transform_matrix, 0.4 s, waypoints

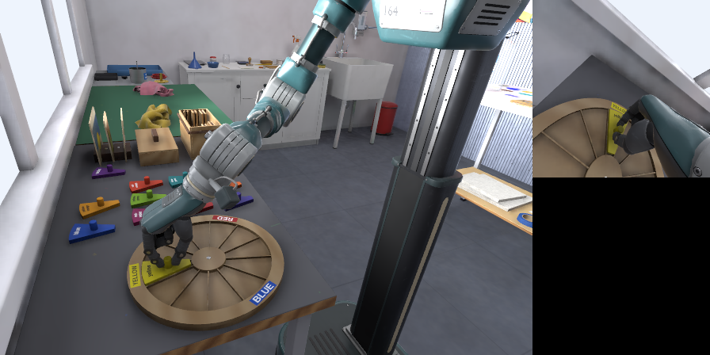R 530 5 33, 3 1 -100, 99 -16 3, 2, tips 15 36 124, 16 60 125, 7 45 63, -10 43 56, -22 42 51. Base. Camera 573 451 425, -40 -79 -46, -90 42 6
matrix: 0.160 0.987 0.030 0.530 0.987 -0.161 0.012 0.005 0.016 0.028 -0.999 0.033; gripper: 0.002; thumb: 0.015 0.036 0.124; index: 0.016 0.060 0.125; middle: 0.007 0.045 0.063; ring: -0.010 0.043 0.056; little: -0.022 0.042 0.051
base: 0.000 0.000 0.000

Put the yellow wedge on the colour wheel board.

matrix: 0.159 0.987 0.031 0.529 0.987 -0.160 0.012 0.005 0.017 0.029 -0.999 0.033; gripper: 0.007; thumb: 0.015 0.032 0.124; index: 0.015 0.065 0.126; middle: 0.006 0.045 0.063; ring: -0.011 0.043 0.055; little: -0.021 0.041 0.051
